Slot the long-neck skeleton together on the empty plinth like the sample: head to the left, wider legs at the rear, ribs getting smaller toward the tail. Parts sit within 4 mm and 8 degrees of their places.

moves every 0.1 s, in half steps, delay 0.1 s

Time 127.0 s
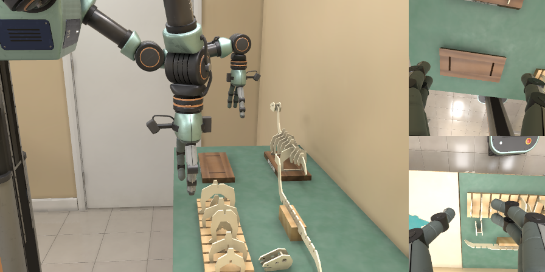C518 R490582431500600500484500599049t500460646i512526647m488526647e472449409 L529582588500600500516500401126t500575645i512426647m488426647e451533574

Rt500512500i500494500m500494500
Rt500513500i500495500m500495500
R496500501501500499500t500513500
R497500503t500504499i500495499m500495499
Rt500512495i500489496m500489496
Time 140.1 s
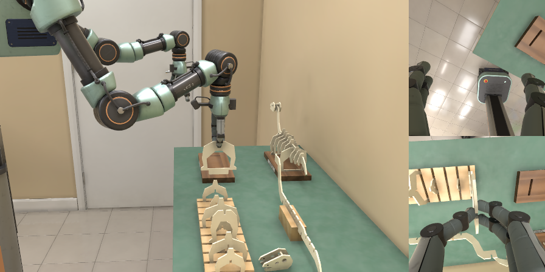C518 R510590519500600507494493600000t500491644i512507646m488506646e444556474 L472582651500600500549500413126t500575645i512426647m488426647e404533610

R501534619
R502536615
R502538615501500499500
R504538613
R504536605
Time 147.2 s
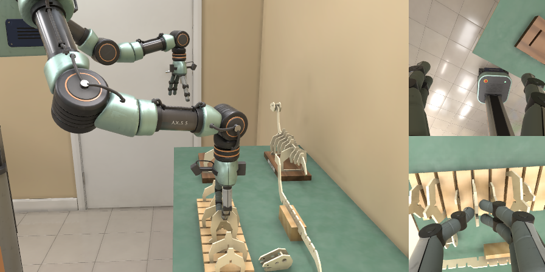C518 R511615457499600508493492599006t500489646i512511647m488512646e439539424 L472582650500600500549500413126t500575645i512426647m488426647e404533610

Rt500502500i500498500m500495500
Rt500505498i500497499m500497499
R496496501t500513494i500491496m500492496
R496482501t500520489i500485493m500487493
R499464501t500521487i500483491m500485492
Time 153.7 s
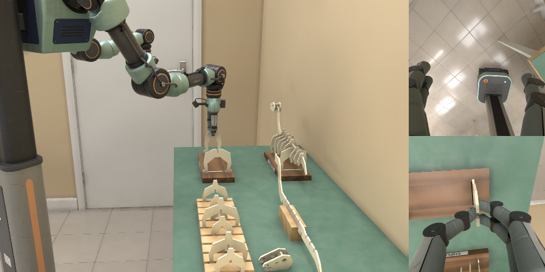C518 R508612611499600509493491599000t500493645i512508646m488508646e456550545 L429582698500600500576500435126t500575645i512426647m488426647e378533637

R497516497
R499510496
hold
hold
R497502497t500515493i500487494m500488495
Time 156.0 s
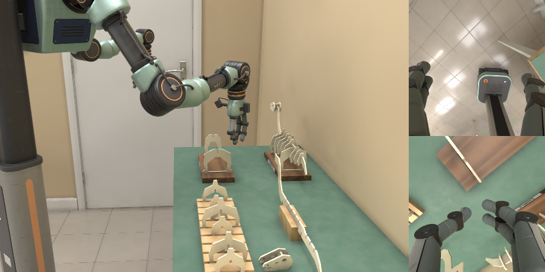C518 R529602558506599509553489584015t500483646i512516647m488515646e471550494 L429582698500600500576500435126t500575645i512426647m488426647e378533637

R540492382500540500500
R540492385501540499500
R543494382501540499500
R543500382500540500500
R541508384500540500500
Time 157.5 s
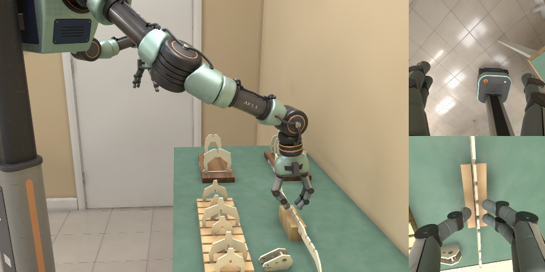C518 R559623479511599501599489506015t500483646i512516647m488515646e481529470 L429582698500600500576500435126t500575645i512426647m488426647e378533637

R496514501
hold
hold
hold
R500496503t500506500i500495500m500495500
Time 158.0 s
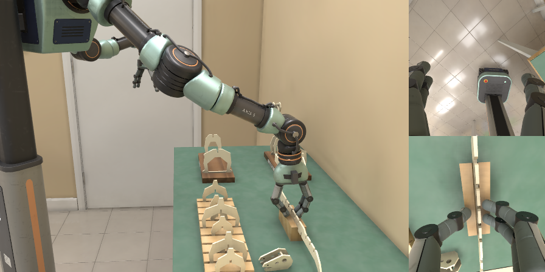C518 R559628479512599501599488506015t500483646i512516647m488515646e482532473 L429582698500600500576500435126t500575645i512426647m488426647e378533637

R501494504499498499500
Rt500506500i500495500m500495500
R499496501t500506500i500495500m500495500
Rt500506500i500495500m500495500
Rt500501500i500494500m500495500
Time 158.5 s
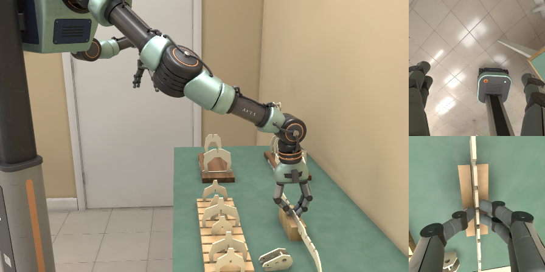C518 R560627480512599500599488507003t500490646i512510647m488510647e482532474 L429582698500600500576500435126t500575645i512426647m488426647e378533637

Rt500506497i500495498m500496498
R497496500t500517490i500488493m500488493
R497482500t500527483i500481489m500481489
R496464501t500528482i500479488m500479489
R489454514
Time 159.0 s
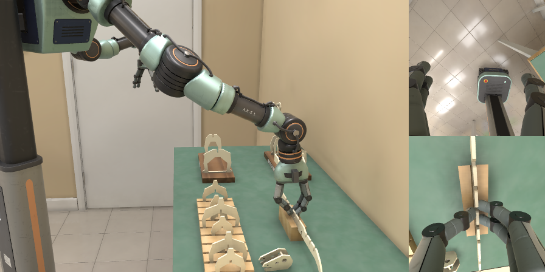C518 R560626480512599500599488507000t500492645i512508646m488508646e482531473 L429582698500600500576500435126t500575645i512426647m488426647e378533637

R481454534
R467460565
R454470590t500526484
R449474607
R447476608
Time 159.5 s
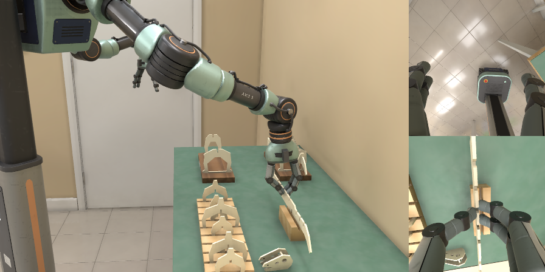C518 R554616493513599500599487508000t500493645i512508646m488508646e480525463 L429582698500600500576500435126t500575645i512426647m488426647e378533637

R446476609
R447474611
R449474607
R446474609
R446476609
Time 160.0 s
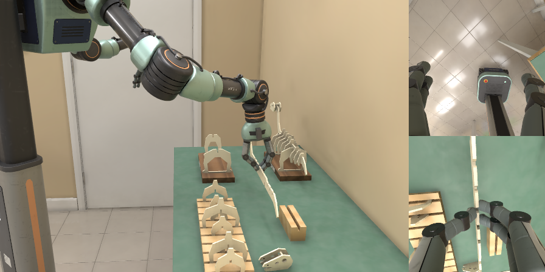C518 R540610522513599500599487507000t500493645i512508646m488508646e476534469 L429582698500600500576500435126t500575645i512426647m488426647e378533637

R447476611
R447474611
R449474609
R447478608
R446482609
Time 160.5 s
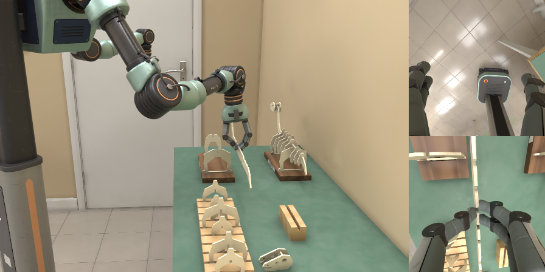C518 R526604552513599500599487507000t500493645i512508646m488508646e467552490 L429582698500600500576500435126t500575645i512426647m488426647e378533637

R446486612
R447492608
R453496597
R460500581
R474510553
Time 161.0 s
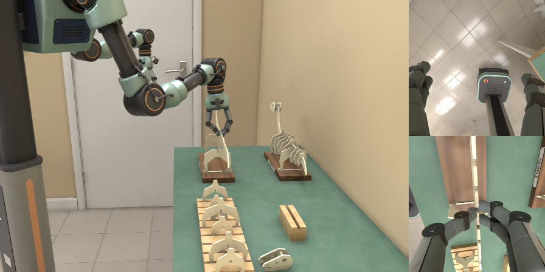C518 R512602580512599500599488507000t500493645i512508646m488508646e454559521 L429582698500600500576500435126t500575645i512426647m488426647e378533637

R485516524
R494512506
hold
hold
hold
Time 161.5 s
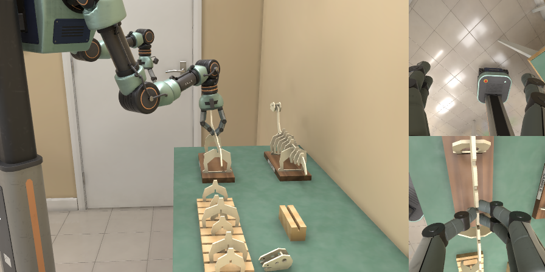C518 R509604588512599500599488507000t500493645i512508646m488508646e449559528 L429582698500600500576500435126t500575645i512426647m488426647e378533637

R499498499
hold
hold
R500500497
hold
hold
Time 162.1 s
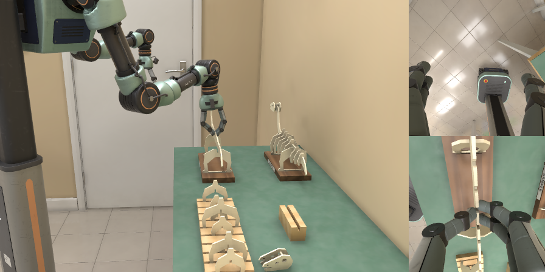C518 R509605588512599500599488507000t500493645i512508646m488508646e449559528 L429582698500600500576500435126t500575645i512426647m488426647e378533637

hold
R500502497
R500510497501502499500
R500520497
R499524499
R499524499
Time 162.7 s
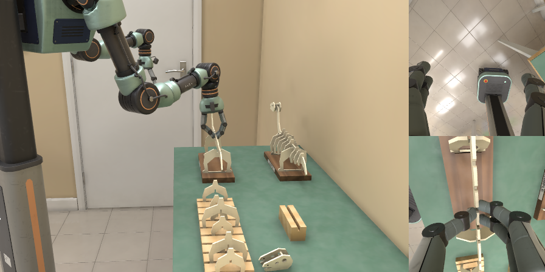C518 R509608588513599501599487507000t500493645i512508646m488508646e449559528 L429582698500600500576500435126t500575645i512426647m488426647e378533637

R499524499
R499522499
R499518499
R499512496
hold
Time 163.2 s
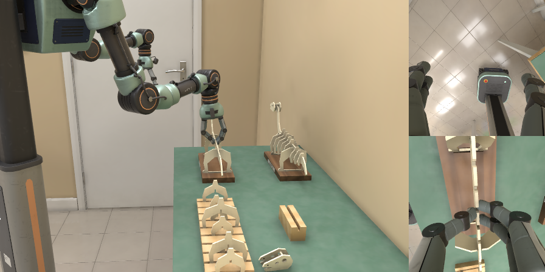C518 R509613588513599501599487507000t500493645i512508646m488508646e449559528 L429582698500600500576500435126t500575645i512426647m488426647e378533637

hold
R499502496t500514493i500489495m500489495
R499500496t500499500i500499500m500499500
Rt500498500i500501500m500501500
R499494496t500498500i500502500m500502500
R499480496t500497500i500504500m500504500
R500462494500498500500t500494500i500506500m500506500
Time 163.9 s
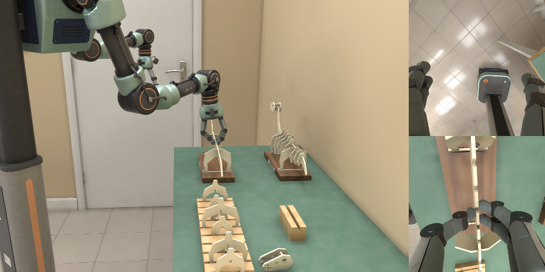C518 R509613588513599501599487507003t500490645i512510647m488510646e449560527 L429582698500600500576500435126t500575645i512426647m488426647e378533637

R504450484500490500500t500494500
R510452470500478500500m500503500
R519468443500458500500
R530484418500440500500
R534496402501430501500
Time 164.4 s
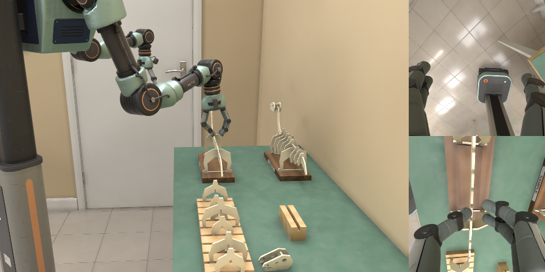C518 R512603582513599503596487523014t500484645i512515647m488515646e452560520 L429582698500600500576500435126t500575645i512426647m488426647e378533637

R536498401501430501500
R537502399500428500500
R534506405500428500500
R533510406500428500500
R533514404500428500500
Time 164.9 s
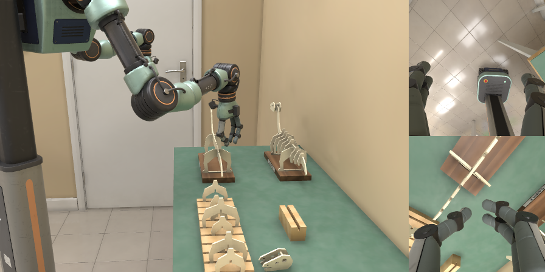C518 R522604556508599510562487577015t500484645i512516647m488515646e467551488 L429582698500600500576500435126t500575645i512426647m488426647e378533637

R533516404500430500500
R533514409500434500500
R526512425500444500500
R518508448500458500500
R507502473499478499500
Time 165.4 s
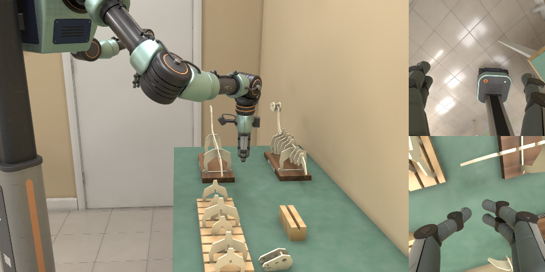C518 R531608532501599513507487599015t500484645i512516647m488515646e476534469 L429582698500600500576500435126t500575645i512426647m488426647e378533637

hold
hold
R497498500500500500500
hold
hold
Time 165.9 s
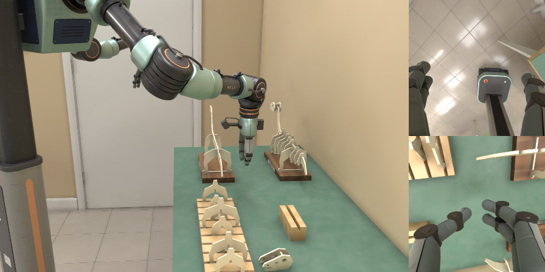C518 R532608529500599513497487599015t500484645i512516647m488515646e476532467 L429582698500600500576500435126t500575645i512426647m488426647e378533637

hold
hold
R496496499
R494496500
hold
hold
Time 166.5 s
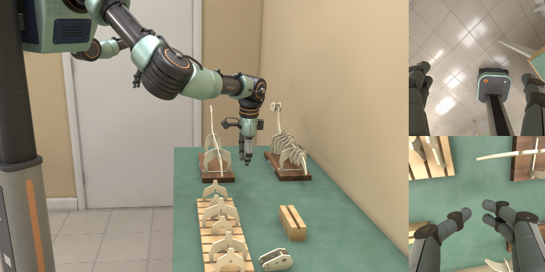C518 R532608529500599513497487599015t500484645i512516647m488515646e476532467 L429582698500600500576500435126t500575645i512426647m488426647e378533637

hold
B500502496
B501506484
B502513467
B503519451
B504523440
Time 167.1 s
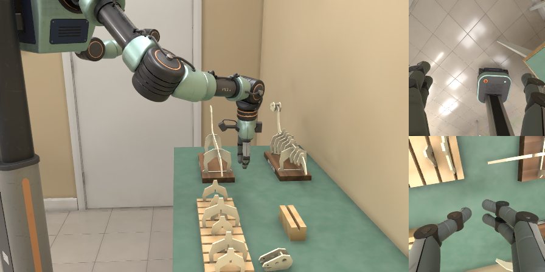C518 R529609521500599513504487599015t500484645i512516647m488515646e471532464 L438582696500600500571500430126t500575645i512426647m488426647e381533639

B505526433
B505526434
B504524438
B504520447
B503514461
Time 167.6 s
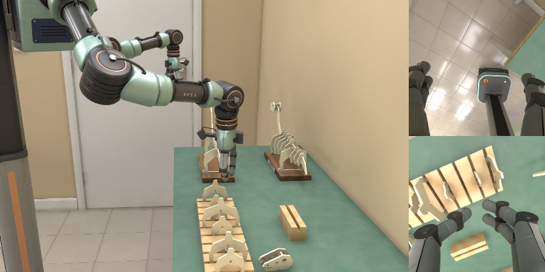C518 R513608496503599512527487596015t500484645i512516647m488515646e444532454 L466582688500600500553500415126t500575645i512426647m488426647e398533644

B501508478
hold
hold
hold
hold
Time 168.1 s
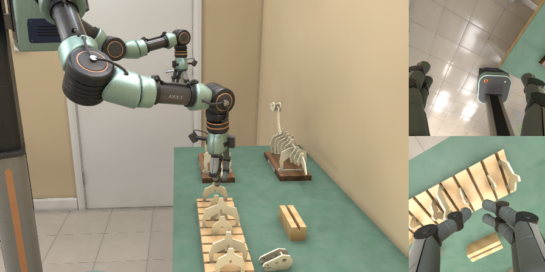C518 R509608490504599512532487594015t500484645i512516647m488515646e435532452 L472582684500600500548500412126t500575645i512426647m488426647e403533645

hold
hold
hold
hold
hold
hold
